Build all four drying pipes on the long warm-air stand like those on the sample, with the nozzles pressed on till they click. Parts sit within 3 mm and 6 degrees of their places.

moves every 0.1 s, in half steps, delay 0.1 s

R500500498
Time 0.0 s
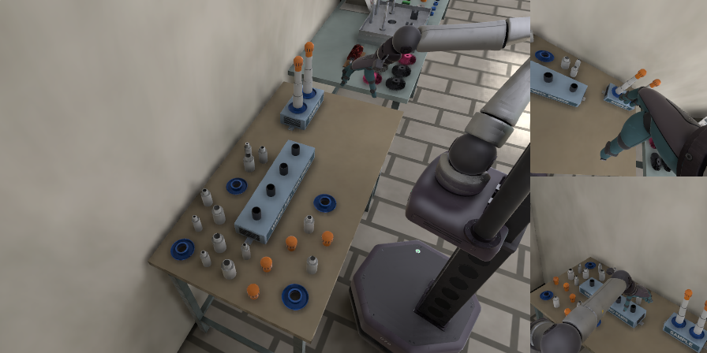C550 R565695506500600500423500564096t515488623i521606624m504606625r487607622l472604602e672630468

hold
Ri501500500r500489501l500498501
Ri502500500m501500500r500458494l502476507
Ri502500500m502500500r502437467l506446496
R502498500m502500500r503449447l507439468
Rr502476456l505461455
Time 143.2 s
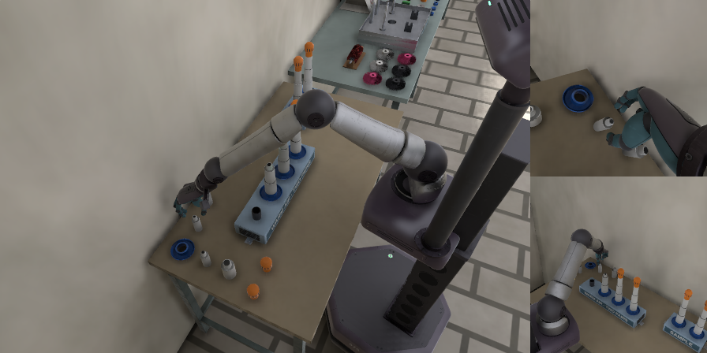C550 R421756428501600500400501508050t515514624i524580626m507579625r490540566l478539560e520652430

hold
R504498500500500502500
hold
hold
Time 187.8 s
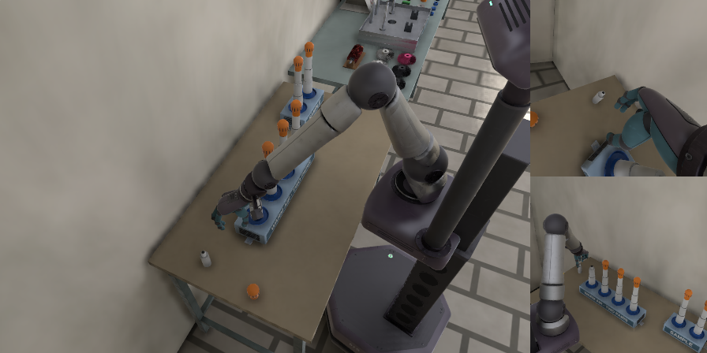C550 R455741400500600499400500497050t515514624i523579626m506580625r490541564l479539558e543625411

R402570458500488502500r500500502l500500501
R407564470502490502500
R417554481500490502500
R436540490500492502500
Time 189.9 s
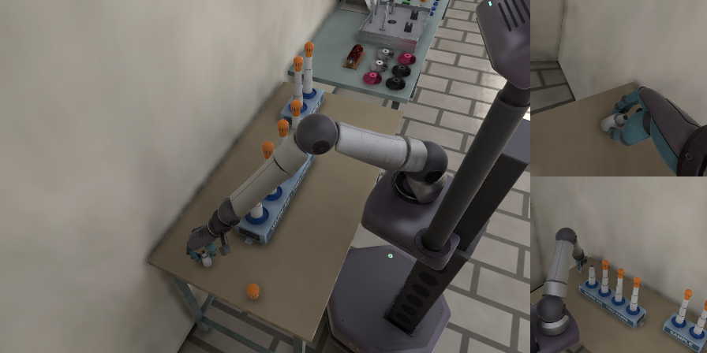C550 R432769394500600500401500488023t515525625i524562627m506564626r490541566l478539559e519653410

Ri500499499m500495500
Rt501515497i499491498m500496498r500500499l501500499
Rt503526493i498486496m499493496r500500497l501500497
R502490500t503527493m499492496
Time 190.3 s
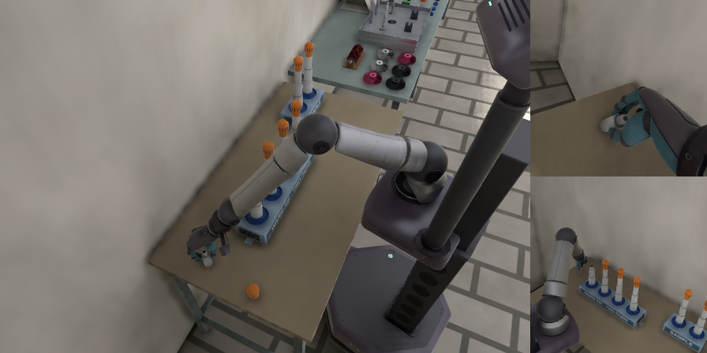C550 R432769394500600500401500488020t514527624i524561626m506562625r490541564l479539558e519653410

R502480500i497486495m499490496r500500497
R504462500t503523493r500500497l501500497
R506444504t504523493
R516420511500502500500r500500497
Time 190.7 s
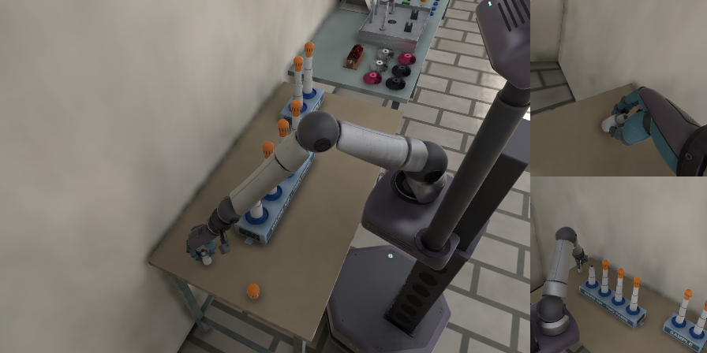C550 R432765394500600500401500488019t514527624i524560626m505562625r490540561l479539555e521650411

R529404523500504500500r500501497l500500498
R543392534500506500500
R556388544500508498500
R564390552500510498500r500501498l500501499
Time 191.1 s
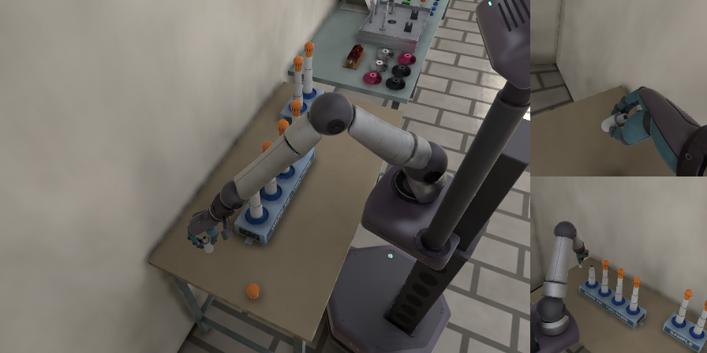C550 R438748399500600500400500491019t515527624i524560626m505562625r490541558l479539553e530637414

R570392555500510498500t503526491i497484494m500489495
R574398559500510500500t503529489i497483493m500488494l500501499
R578400561500512500500t504532488i497481493m500487494r499501499l500501499
R580404563500512500500
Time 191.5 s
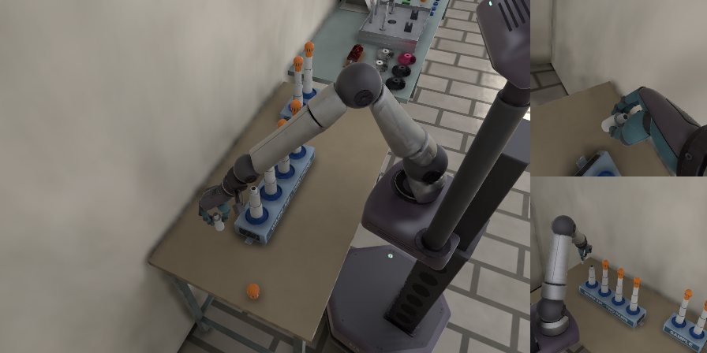C550 R450730408500600500400500498018t514528624i525560626m505562625r490542557l478540552e546622419

R583406567500512498500l500501499
R585412569502512498500r500501499
R587420571500514498500
R585436567500512500500
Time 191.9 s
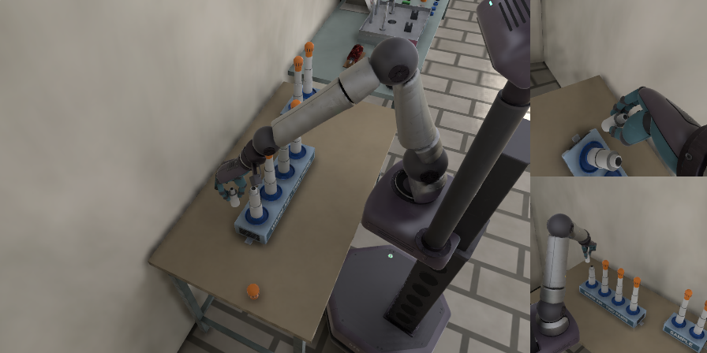C550 R465714421500600500400500506018t514527624i526559626m506562625r490543556l478541551e564613423

R576456561500512500500
R556484546
R535506527500506498500
R517514513t505525491i495486494m500490495
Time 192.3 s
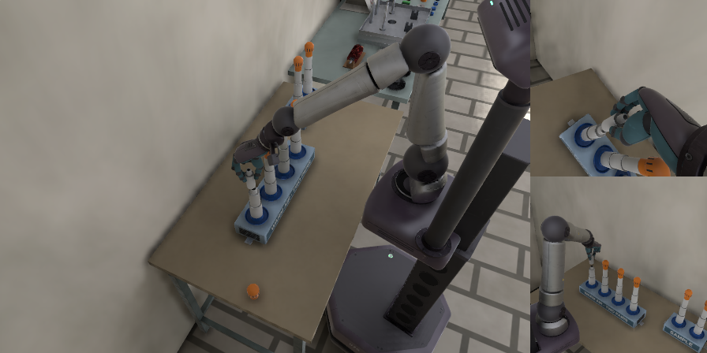C550 R474711428500600500401500511018t514527624i526559626m506562625r490543556l478541551e575609424

Rt505523492m500491496
hold
hold
hold
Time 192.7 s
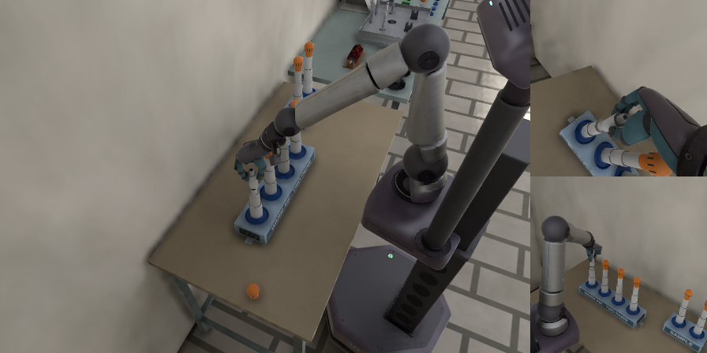C550 R475712429500600500401500512019t516527624i524560626m506562625r490543556l478541551e574609425

hold
R502504500496500502500
R502508500494500504500t502523493
R502512500492500506500
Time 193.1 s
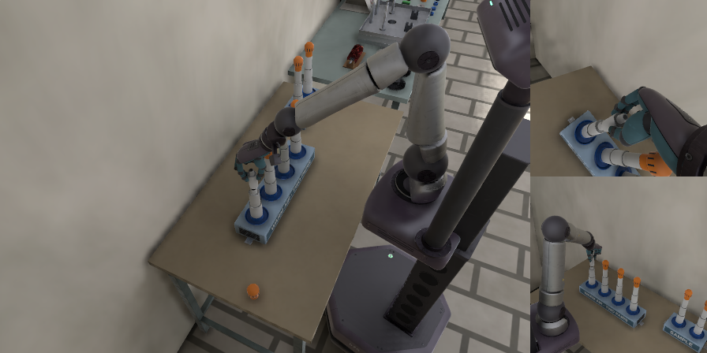C550 R474713429500600498401500511019t516527624i524560626m506562625r490543556l478541551e574609425

R500512502494500504500
R502512500
R502512500
R504512500
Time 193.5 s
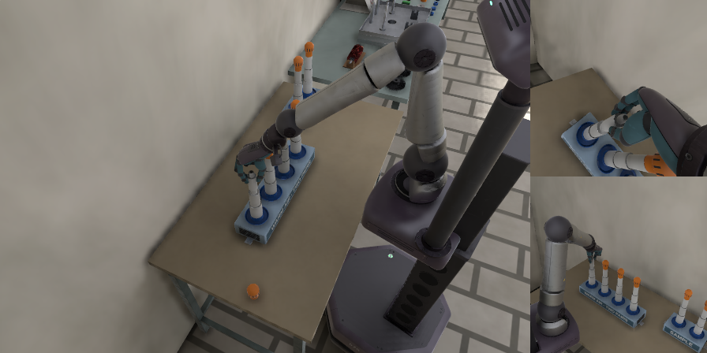C550 R474715429498600496401498511019t515527624i524560626m506562625r490543556l478541551e573610427

R504512502
R502512502
R502512500
R502512500
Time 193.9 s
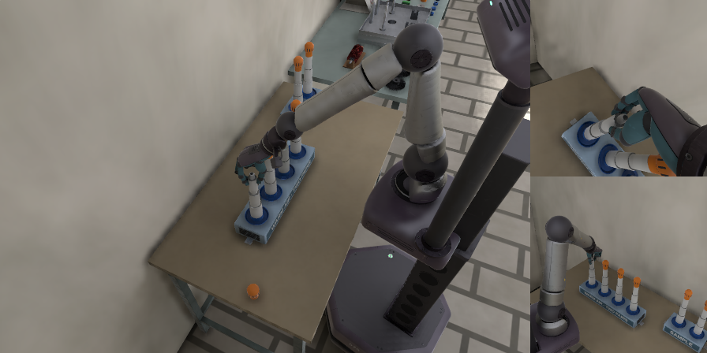C550 R474718429498600496401498512019t515527624i524560626m506562625r490543556l478541551e571610427

R504512500
R504510500
hold
hold
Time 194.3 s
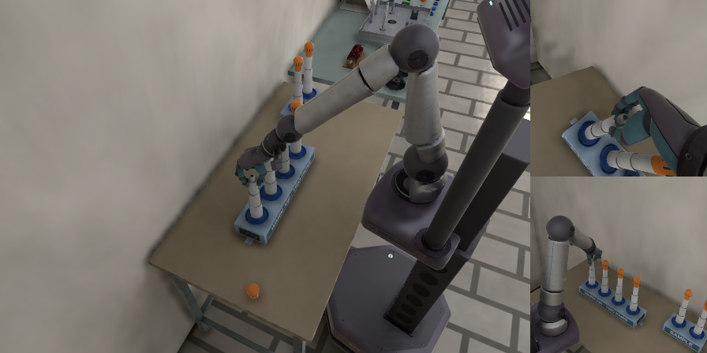C550 R474719429498600496401498512019t515527624i524560626m506562625r490543556l478541551e570611427

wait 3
R502500500
R502502500
hold
Rt502525491
Rt503528490i497484494m500490496
Rt503531488i497482493m500488495
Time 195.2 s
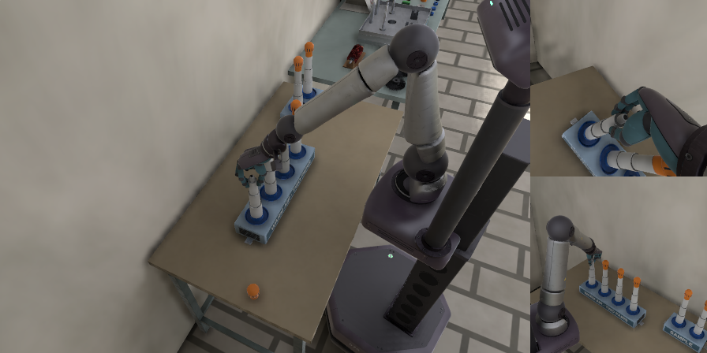C550 R474720429498600496401498512019t514527624i524560626m506562625r490543556l478541551e570611427

Rt503528490i497484494m500489495
R504500502t501512497i499493498m500495498
R504498502t500499500i499501500m500501500
R504494500t500497500i500503500m500503500
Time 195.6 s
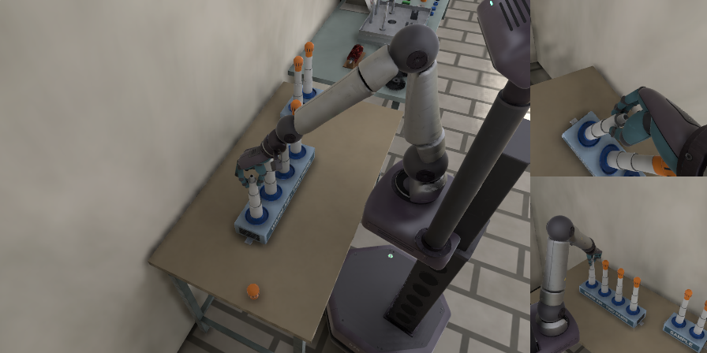C550 R474719429498600496401498512020t514526624i524561626m506562625r490543556l478541551e570611427

R504488500t500495500i499505500m500504500
R504474496t501487500i501518499m500514500r500498504l500499503
R502460488500498500500t501481500i499524499m500521500r500499503
R500464460500492500500t501488500i500518499m500516500r500498507l501498506
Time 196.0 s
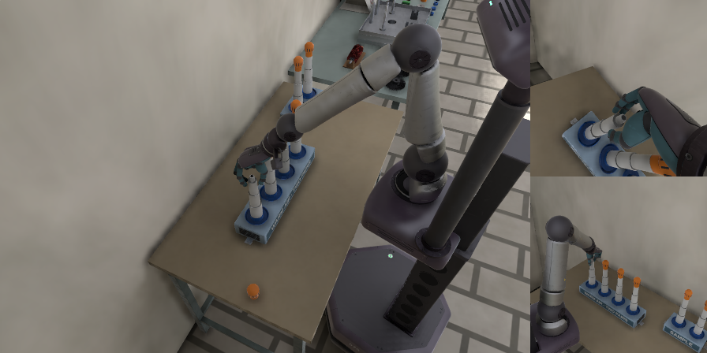C550 R474716428498600496401498511048t515514625i524577626m506576625r490542558l478541553e572610427

R499482428502484500500i499507500r500500504l501499503
R498510400502476500500r500500504
R498536384502474500500i500499500r500500502l500500502
R499554378502472500500r500500502
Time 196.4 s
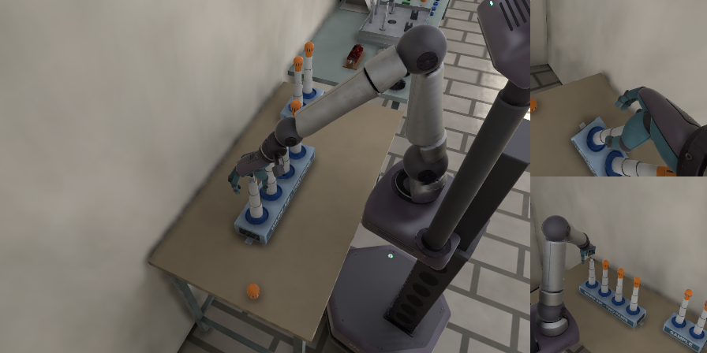C550 R473717411499600497400499498060t515509624i523584626m506584625r490541564l478539557e571610424

R499564378502474500500r500500502
R499570382502474500500l501500502
R500576386502474500500r500499501
R500580388502474500500r500499501
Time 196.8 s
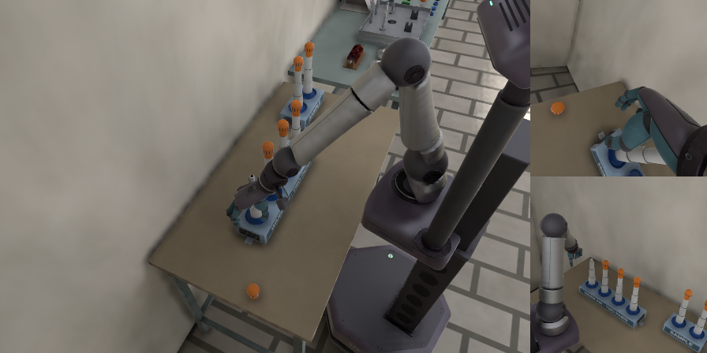C550 R473728393500600498401499484060t515509624i524584625m506584625r490541565l479539559e561614416

R500584390502476500500
R498588394502478500500
R500594400502478500500
R501592414502480502500
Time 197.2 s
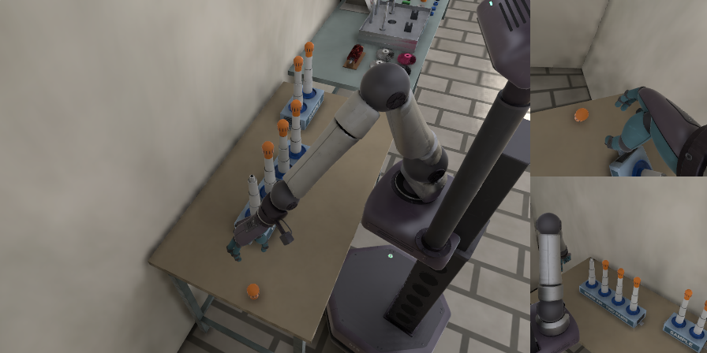C550 R472743375501600499404500471060t515509624i524584625m506584625r490540566l479539559e549622404

R501586432500484502500
R500570452500490502500
R501554472500494500500
R502534488
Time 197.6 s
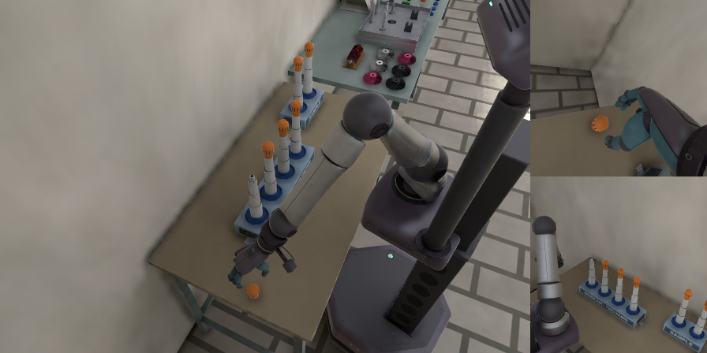C550 R472756365500600500407500464060t515509624i524584625m506584625r490540566l479539559e542630395

hold
hold
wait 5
R500496500
hold
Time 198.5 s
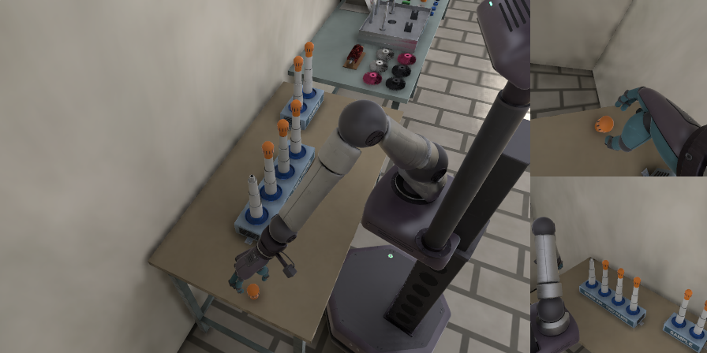C550 R472758365500600500407500463060t515509624i524584625m506584625r490540566l479539559e540632394

hold
hold
R502520502t500504500i500496500m500497500
R502540502t500505500i500495500m500495500
R502558502t500505500i500495500
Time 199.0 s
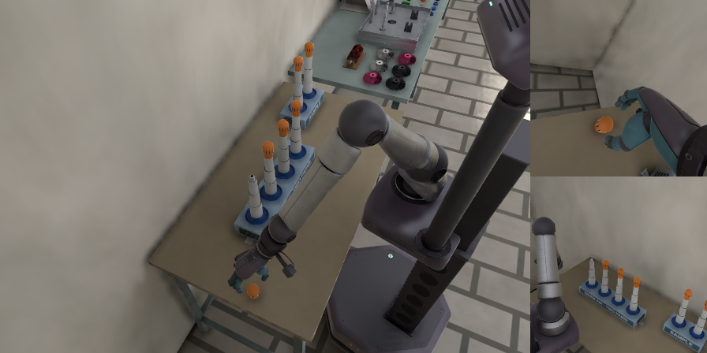C550 R472761365500600500407500463055t515511624i524581625m506582625r490540566l479539559e539633393

R502560500t500504500i500495500m500495500
R502550502t500504500i500495500m500495500
R502534502t500504500i500495500m500495500
R502516502t500504500i500495500m500495500
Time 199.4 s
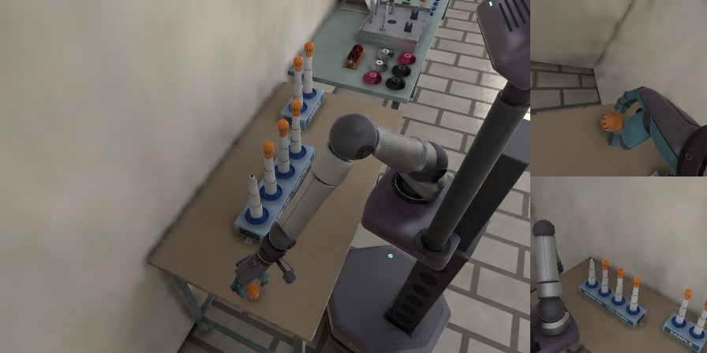C550 R472770365501600500407500463044t515516624i524575625m506575625r490540566l479539559e534640390

R502506500t500504500i500495500m500495500
Rt500504500i500495500m500495500
Rt500504500i500495500m500495500
Rt500505500i500495500m500495500
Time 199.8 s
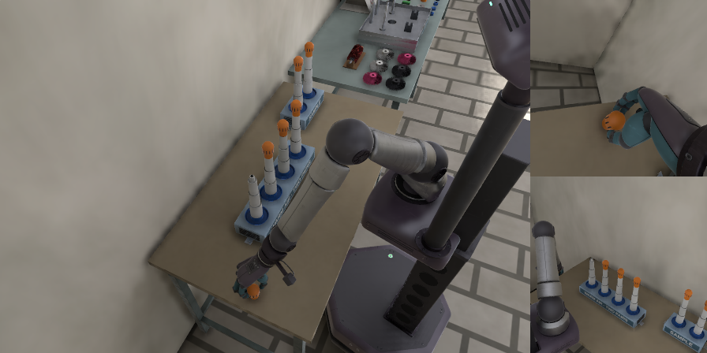C550 R472771365500600500407500463033t515520625i524569626m506569625r490540566l479539559e534640390

Rt499500500i500499500m500495500
Rt500508499i500496499m500497499
Rt502522494i499490497m500492496r500500498l500500498
R502492500t503529491i498488496m500490495r500500497
R502482500t502527492i498488496l501500497
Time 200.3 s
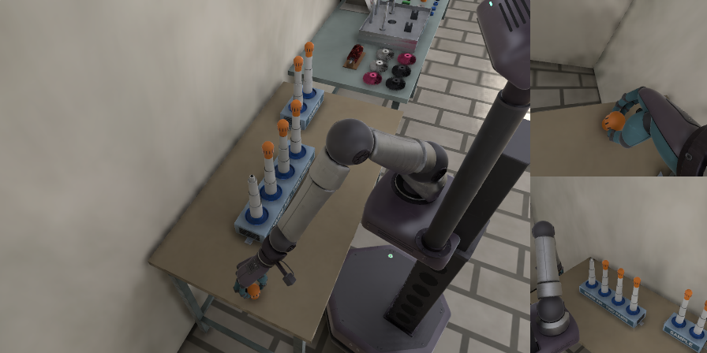C550 R472771365500600500407500463030t515523624i524568625m506568625r490540564l479539558e534640390

R502464502i498485496m500487495r500500497
R502446506r500500497l501501498
R503422514500502500500l500500498
R503404522500504500500t503526492m499487496r500500497l500500498
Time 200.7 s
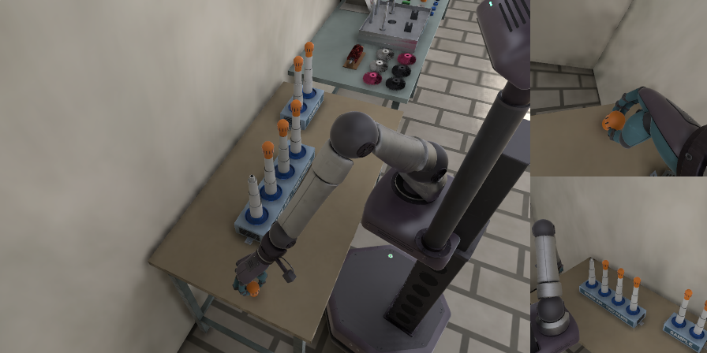C550 R472763366500600500407500463030t515523624i524568625m506568625r490540561l479540555e538635393

R503390536500508500500
R504384546500510500500r500501497l500501498
R504384560500514500500
R505386568500514500500t503528492m500487495r500501498l500501498
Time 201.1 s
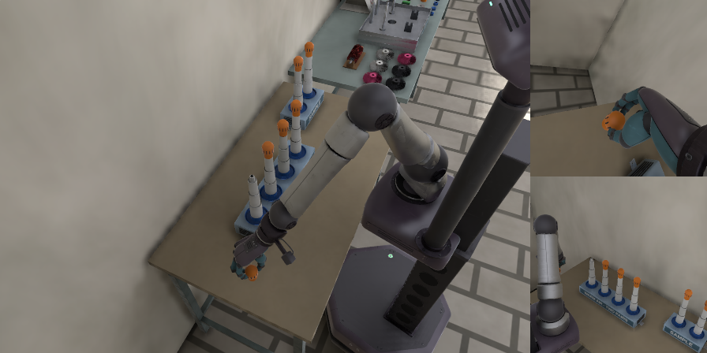C550 R472744373500600500405500469029t515523624i524568625m506567625r490541558l479540553e548623402

R507392574500516500500t503530490i497484495m500486494
R505394580500518500500t503531490i497483495r500501499l500501499
R507398584500518500500l500501499
R505400588500520500500t504534488i498482494m500484494r499501499
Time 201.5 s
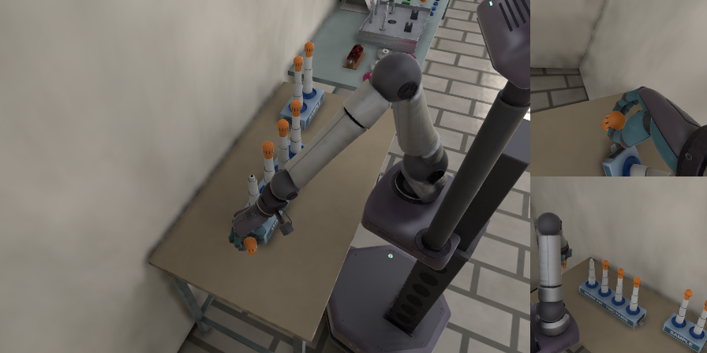C550 R473724388500600500402500480029t515523624i524567626m506567625r490542557l478542551e561614412

R508404592500520500500r499501499
R506408596500522498500
R506412600500522498500
R506416602502522500500
